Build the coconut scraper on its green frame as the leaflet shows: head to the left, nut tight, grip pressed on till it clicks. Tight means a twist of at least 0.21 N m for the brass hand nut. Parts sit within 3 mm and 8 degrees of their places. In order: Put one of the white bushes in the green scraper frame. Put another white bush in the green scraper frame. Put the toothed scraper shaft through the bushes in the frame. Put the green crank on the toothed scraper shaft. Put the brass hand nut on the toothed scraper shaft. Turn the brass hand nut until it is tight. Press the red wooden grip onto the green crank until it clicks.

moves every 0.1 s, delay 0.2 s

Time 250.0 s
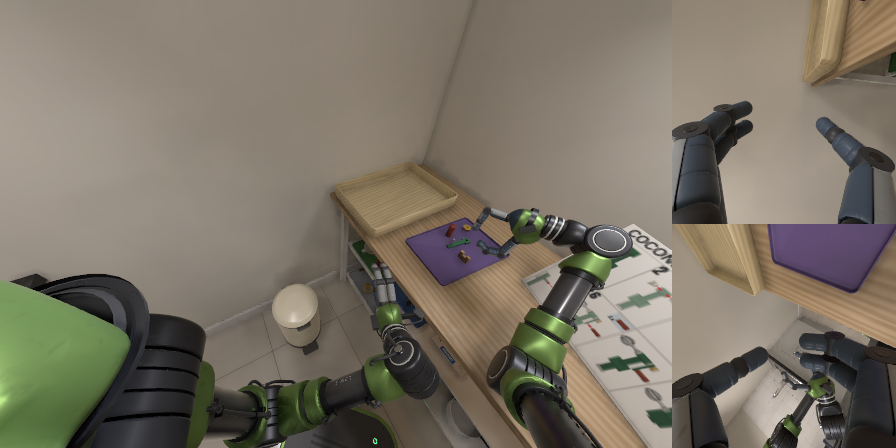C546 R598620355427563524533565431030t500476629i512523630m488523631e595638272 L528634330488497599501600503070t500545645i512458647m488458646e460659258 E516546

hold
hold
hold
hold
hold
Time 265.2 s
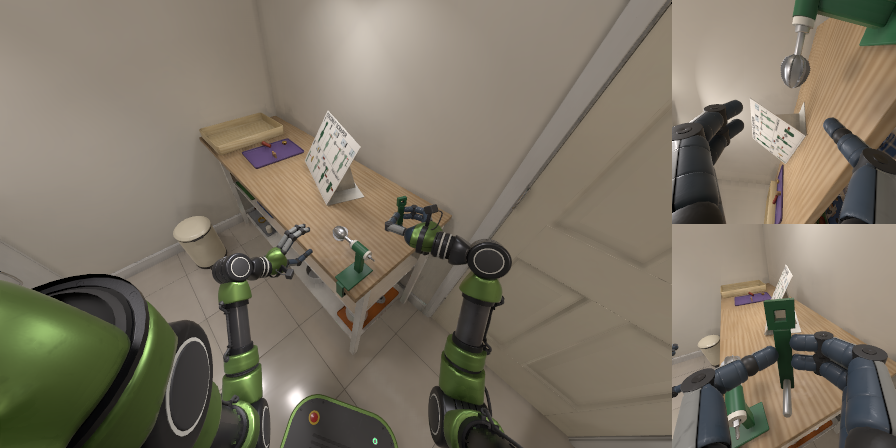C546 R544605364471520593595496531011t500486629i512514630m488514630e564654257 L475639366572500570507599493089t500554645i512447647m488447647e452660252 E516546

hold
hold
hold
hold
hold
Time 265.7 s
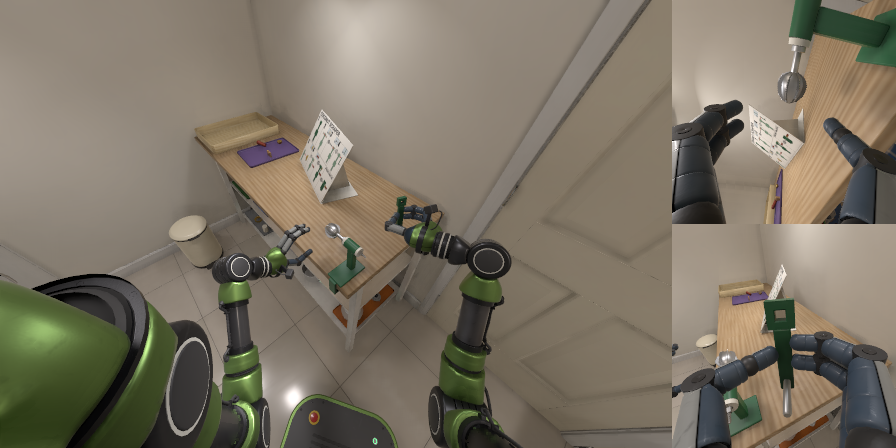C546 R544606364471521593595496531011t500486629i512514630m488514630e564654257 L476639365572500570507599492089t500554645i512447647m488447647e452660252 E516546

hold
hold
hold
R499495498 L504501500502501501500
R498493495 L510503502503502501500
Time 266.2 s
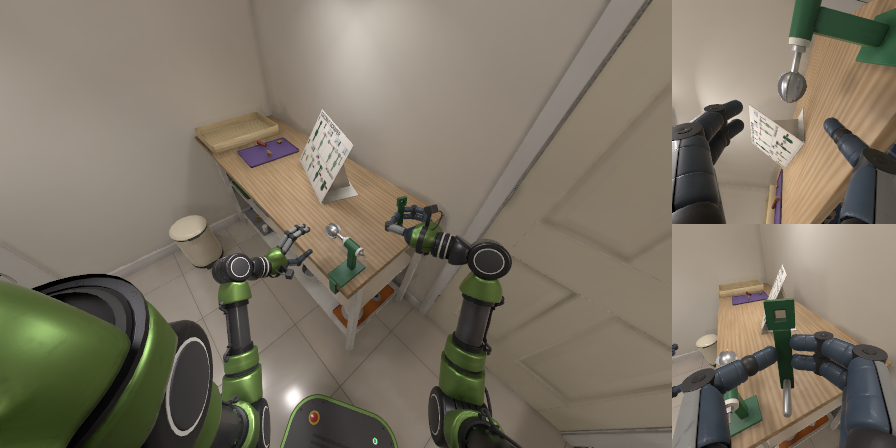C546 R544606364471520593595496531011t500486629i512514630m488514630e564654257 L476639365572500570507599493089t500554645i512447647m488447647e452660252 E516546

R496506487502497502500 L521506506504503502500
R492525478504494505500 L529508509505503502500
R489545472506491506500 L529506511504503502500
R487556470507490506500 L522504509
R486562470507490505500 L512501506
